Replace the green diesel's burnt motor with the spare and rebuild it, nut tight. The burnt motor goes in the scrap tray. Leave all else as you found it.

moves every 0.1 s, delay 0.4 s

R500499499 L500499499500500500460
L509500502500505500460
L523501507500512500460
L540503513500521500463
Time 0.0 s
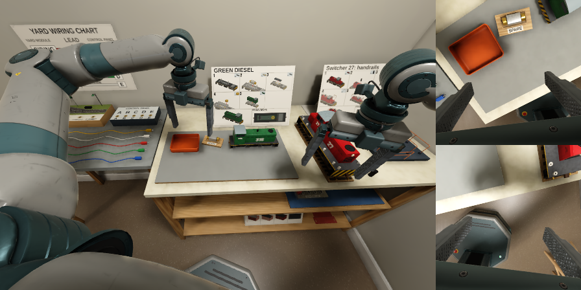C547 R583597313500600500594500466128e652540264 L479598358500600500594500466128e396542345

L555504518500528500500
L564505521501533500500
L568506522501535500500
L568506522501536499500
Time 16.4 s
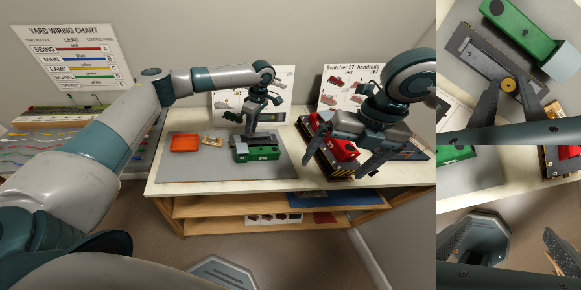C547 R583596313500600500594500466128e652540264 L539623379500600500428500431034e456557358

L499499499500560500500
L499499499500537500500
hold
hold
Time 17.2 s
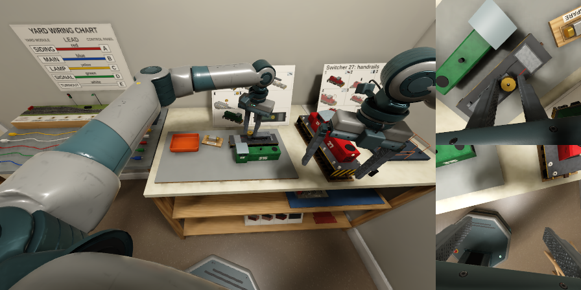C547 R583596313500600500594500466128e651540264 L539622379500600500417500556034e456556358

hold
hold
hold
L499499499500483500500
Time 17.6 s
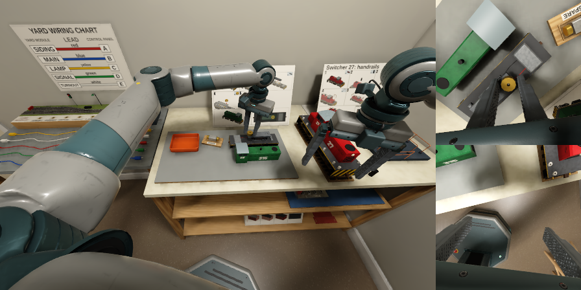C547 R583596313500600500594500466128e651540264 L539622379500600500418500557025e456556358

L499499499500461500500e503499500
L499499499500441500500
L499499499500430499500
L499499499500426499500
L499499499500425499500
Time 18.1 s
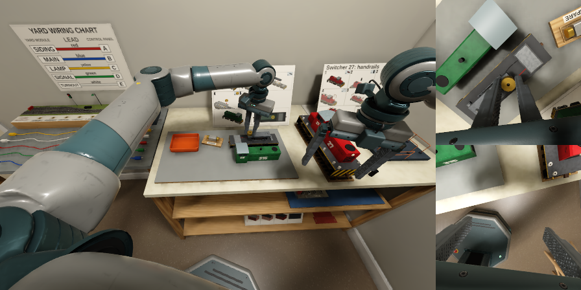C547 R583596313500600500594500466128e651540264 L539622379500600500413500550024e456556358

L499499499500424499500e503503500
L500499499500424499500
L500499499500424499500
L500499499500424499500e503501500
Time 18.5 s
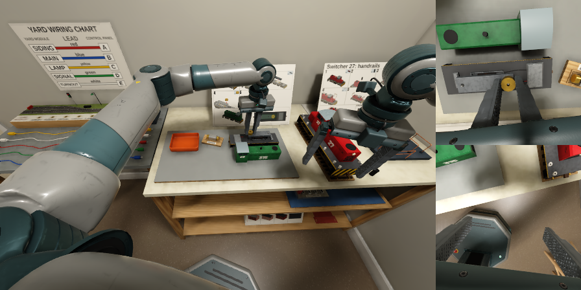C547 R583595313500600500594500466128e651539264 L539621379500600500403500478024e456555358

L500499499500424499500
L500499499500424499500
L500499499500424499500
L500499500500424499500e503502500
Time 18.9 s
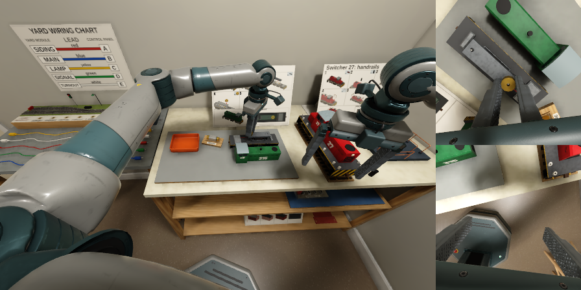C547 R583596313500600500594500466128e652540264 L539622379500600500451500413024e456557358

L500499500500423500500
L500499500500423500500
L500499500500423499500
L500499500500424499500e502502500
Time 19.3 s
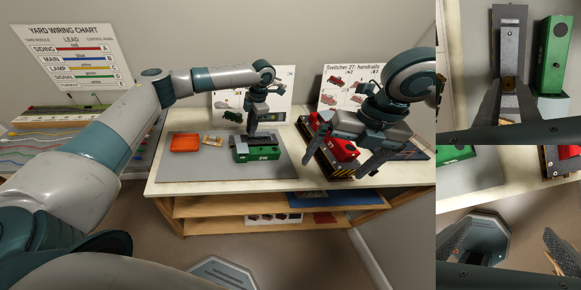C547 R583596313500600500594500466128e652540264 L539622379500600500532500405024e456557358

L500499500500424499500
L500499500500424499500
L499499500500424499500
L499499500500424499500
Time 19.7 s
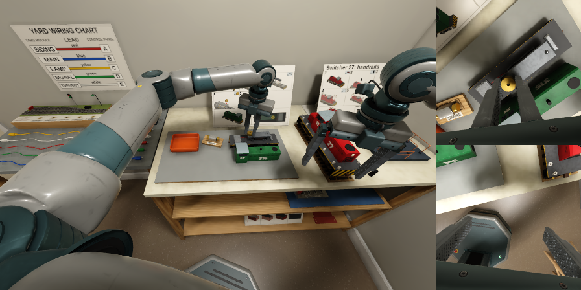C547 R583596313500600500594500466128e652540264 L539622379500600500592500461024e456558358

L499499500501424500500e501504499
L499499500501424500500
L499499500501440500500
L499499500500463500500
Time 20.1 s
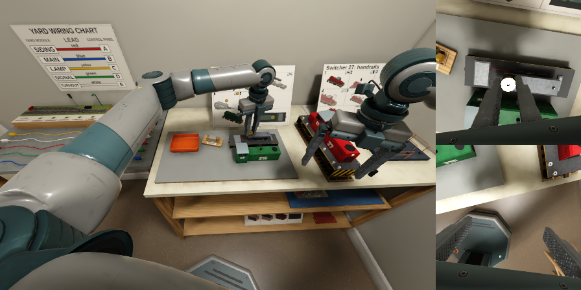C547 R583596313500600500594500466128e652540264 L539623379500600500591500542024e456559358

hold
hold
hold
hold
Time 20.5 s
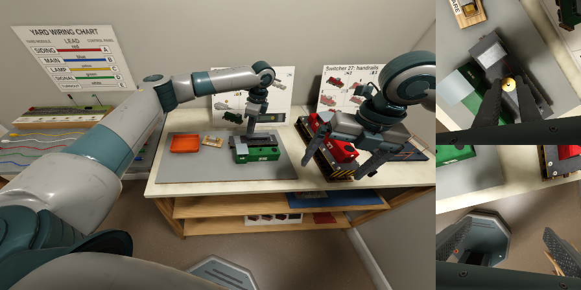C547 R583598313500600500594500466128e652540264 L539624379500600500538500593024e457562358

L499499500501499500510
hold
hold
hold
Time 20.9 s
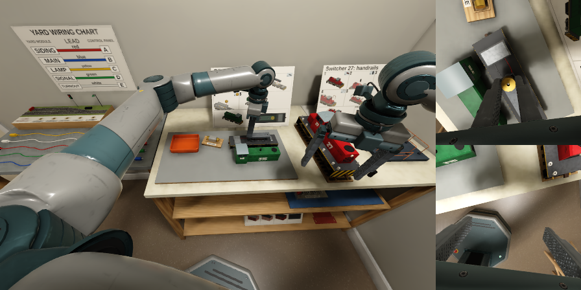C547 R583598313500600500594500466128e652540264 L539624379500600500529500596024e457562358

L499499498500501499500
L499499498500517500500
L499499499500540500500
L499499499500559500500
L499499499500570500500e501497500
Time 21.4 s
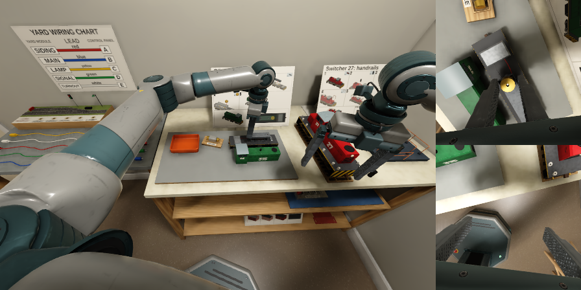C547 R583598313500600500594500466128e652540264 L539624380500600501528500596034e457562358

L499499499500574500500
L499499499500575500500
L499500499500576500500e502497500
L499500499500576500500
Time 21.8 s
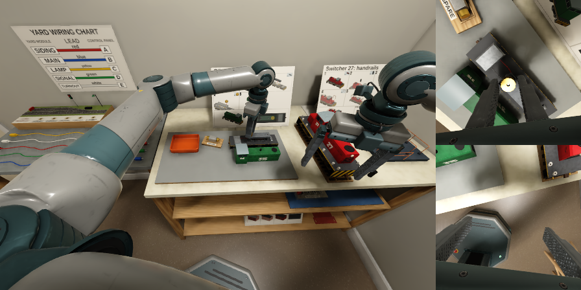C547 R583598313500600500594500466128e652540264 L539624379500600501558500581034e456562358

L499499500500576500500
L499499499500576500500e502497500
L499499499501576500500
L499499499501576500500
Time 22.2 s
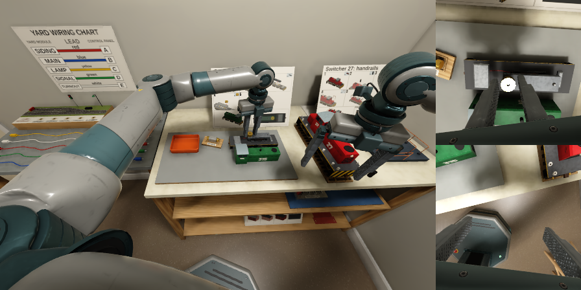C547 R583598313500600500594500466128e652541264 L539624379500600500599500514034e456561358

L499498499501576500500e502497500
L499498500500576501500
L499499500500576501500
L499499499500576500500e502498500
